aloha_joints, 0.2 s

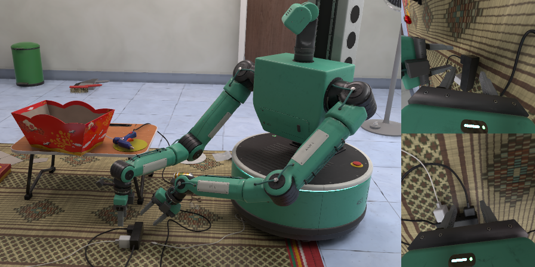R joints 33 18 -17 66 21 -93 -130, 670 -340 71, 4 -5 -100, -68 -74 1, 57. L joints 49 -7 -86 63 22 -42 132, 595 -260 86, 49 -50 -72, -50 51 -70, 57. Torso joints 13. Camera 1391 914 968, -63 -69 -35, -75 67 1
[0.853, -0.120, -1.507, 1.093, 0.377, -0.727, 2.296, 0.52, 0.575, 0.319, -0.297, 1.153, 0.375, -1.620, -2.274, 0.52, 0.013]

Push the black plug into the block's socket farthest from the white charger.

[0.863, -0.053, -1.499, 1.253, 0.363, -0.819, 2.329, 0.52, 0.628, 0.336, -0.289, 1.134, 0.389, -1.656, -2.298, 0.55, 0.013]
